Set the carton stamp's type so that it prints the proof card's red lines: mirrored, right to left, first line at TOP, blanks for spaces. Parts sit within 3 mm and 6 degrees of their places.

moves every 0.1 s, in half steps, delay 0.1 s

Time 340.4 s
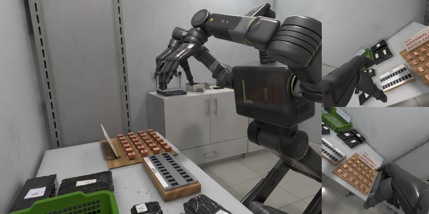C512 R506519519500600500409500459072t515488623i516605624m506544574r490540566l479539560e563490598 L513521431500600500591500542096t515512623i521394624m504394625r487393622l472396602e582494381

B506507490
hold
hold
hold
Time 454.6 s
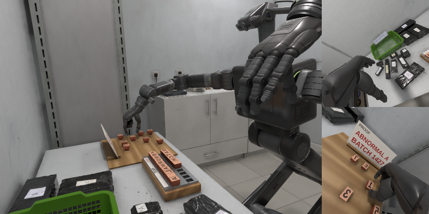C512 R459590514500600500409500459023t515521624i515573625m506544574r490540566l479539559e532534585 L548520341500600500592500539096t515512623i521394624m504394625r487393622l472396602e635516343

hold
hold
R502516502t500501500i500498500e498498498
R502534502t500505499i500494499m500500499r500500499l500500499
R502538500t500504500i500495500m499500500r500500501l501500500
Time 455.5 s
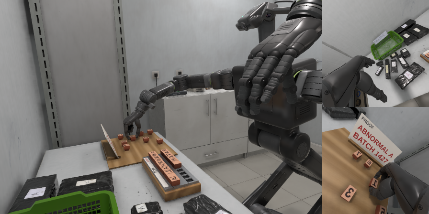C512 R459597514500600500409500459014t515527624i515569626m506544574r490540566l479539559e532536584 L548520341500600500592500539096t515512623i521394624m504394625r487393622l472396602e635516343

R504440494t501506498i501494498m500500499r500500498l500501499
R514420478t501512497i501491497m500500497r500500497l501500497
R527420457t501513496i501490497l501501497
R542442427500502498500t501512497i501489497m500500497r500500497
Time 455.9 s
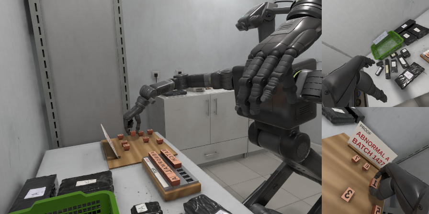C512 R460588512500600500409500459013t515527624i516566625m506544573r490540565l478539559e532534585 L548520341500600500592500539096t515512623i521394624m504394625r487393622l472396602e635516343

R552466403m500500497r500500497l501501497e463492461
R560488391m500500497r500500497e455496449
R560494391m500500497r500500497e453500441
R562498393500502500500m500500497r500500497l500500498e453504433
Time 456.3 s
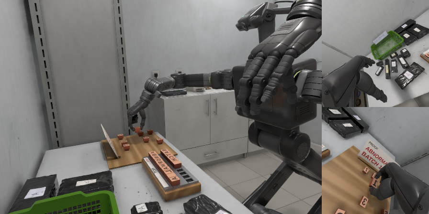C512 R469580495500600500408500460012t515528624i515566625m506544569r490540561l479540555e525532578 L548521341500600500592500539096t515512623i521394624m504394625r487393622l472396602e635516343

R562498393e454504427
R562498393m500500497r500501497l500500498e454506417
R560498393e456506409
R560498393500502500500m500500497l500501498e458504399
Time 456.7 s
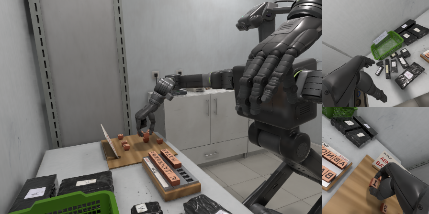C512 R482580474500600500408500461012t515528624i515566625m507544566r490540558l479540553e516533563 L548520341500600500592500539096t515512623i521394624m504394625r487393622l472396602e635516343

R560498393e464504391
R560498393m500501498r499501499e470504387
R560496393e479502381
R560498393e487502380
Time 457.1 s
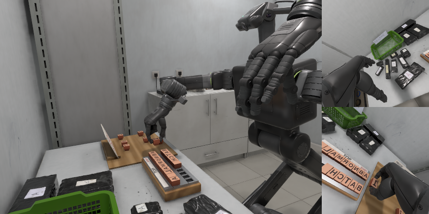C512 R494580453500600500407500462012t515528624i515566625m507544563r490541557l479541551e509534542 L548520341500600500592500539096t515512623i521394624m504394625r487393622l472396602e635516343

R560498393500502500500r500502499l500501500e497502378
R560498395e507502378
R560500397498502500500e513502384
R548502415
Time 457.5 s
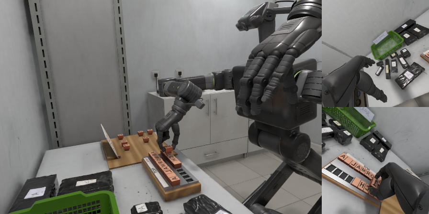C512 R506580432501600501407501463013t515528624i515566625m507545562r490543556l478542551e509534518 L548520341500600500592500539096t515512623i521394624m504394625r487393622l472396602e635516343

R535504439
R519502468
R508502490
hold
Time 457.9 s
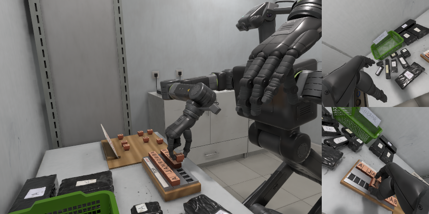C512 R514581418500600500407500463013t515528624i515566625m507545562r490543556l478542551e512535503 L548521341500600500592500539096t515512623i521394624m504394625r487393622l472396602e635516343

hold
hold
hold
hold
hold
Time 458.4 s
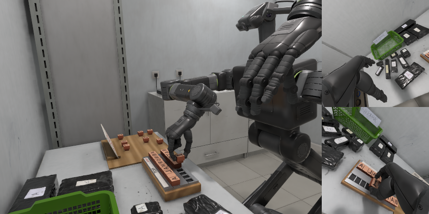C512 R514581418500600500407500463013t515528624i515566625m507545562r490543556l478542551e512535503 L548521341500600500592500539096t515512623i521394624m504394625r487393622l472396602e635516343

R500498506
hold
hold
hold
R502514502
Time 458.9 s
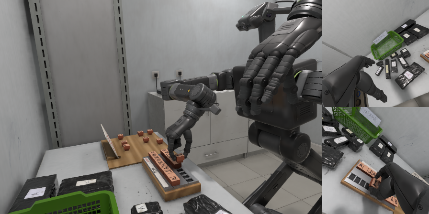C512 R513581418500600500407500463013t515528624i515566625m507545562r490543556l478542551e511535504 L548521341500600500592500539096t515512623i521394624m504394625r487393622l472396602e635516343

R502530504500498500500
R502536504
R500532506500498502500t500508498i502491498
R500526504t500503499i501497499
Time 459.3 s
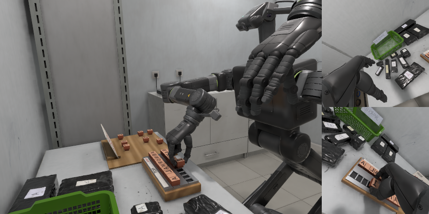C512 R514587418500600500407500462013t515528624i515566625m507545562r490543556l478542551e512538504 L548521341500600500592500539096t515512623i521394624m504394625r487393622l472396602e635516343

R500520504t500499500i500501500
R500510502t500499500i499501500
R500504502t500498500i499502500
Rt500498500i500502500
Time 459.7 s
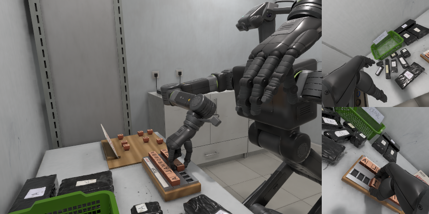C512 R513591419500600500407500462015t515526624i515568625m507545562r490543556l478542551e512540505 L548521341500600500592500539096t515512623i521394624m504394625r487393622l472396602e635516343

R502494504t500496500i500504500
R502476504i500503500m500499502r500499501l500499501
R500458510t500497500m500499506r500499502l500500503e496472504
R493456528t500498500i500501500m500499508r500498506l500499504
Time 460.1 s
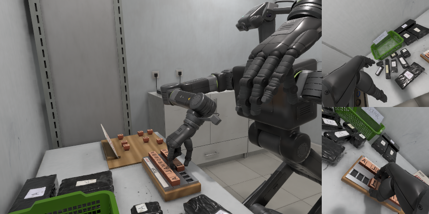C512 R513588419500600500407500462020t515523624i515572625m507544563r490543556l478542551e512540505 L548521341500600500592500539096t515512623i521394624m504394625r487393622l472396602e635516343

R487468556i500501500m500499507r500499504l501498506
R478486588500502498500t500498501m500500506r500499506
R474496609r500499505l500499502
R469500619500504500500l500500502e493496618
